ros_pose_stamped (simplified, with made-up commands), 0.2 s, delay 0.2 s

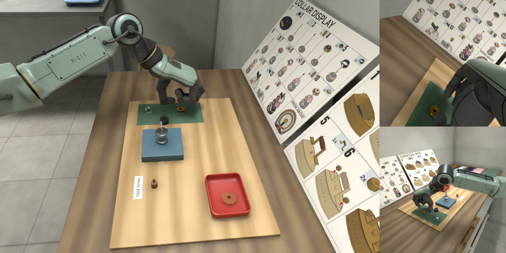R 858 259 34, 4 -2 -100, 98 -20 4, 18, tips 22 30 129, 23 82 131, 8 52 89, -14 48 80. Camera 686 -341 480, 24 72 -65, 96 -30 3
pose: {position: {x: 0.8575, y: 0.2587, z: 0.0341}, orientation: {x: 0.775, y: 0.631, z: 0.012, w: 0.019}}
gripper: {position: 0.0177}
thumb: {thumb_x: 0.0221, thumb_y: 0.0304, thumb_z: 0.1291}
index: {index_x: 0.0226, index_y: 0.0822, index_z: 0.1310}
middle: {middle_x: 0.0081, middle_y: 0.0522, middle_z: 0.0894}
ring: {ring_x: -0.0135, ring_y: 0.0484, ring_z: 0.0796}

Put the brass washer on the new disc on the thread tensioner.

pose: {position: {x: 0.8572, y: 0.2584, z: 0.0316}, orientation: {x: 0.775, y: 0.631, z: 0.015, w: 0.020}}
gripper: {position: 0.0178}
thumb: {thumb_x: 0.0222, thumb_y: 0.0304, thumb_z: 0.1291}
index: {index_x: 0.0225, index_y: 0.0827, index_z: 0.1312}
middle: {middle_x: 0.0081, middle_y: 0.0522, middle_z: 0.0895}
ring: {ring_x: -0.0136, ring_y: 0.0484, ring_z: 0.0797}
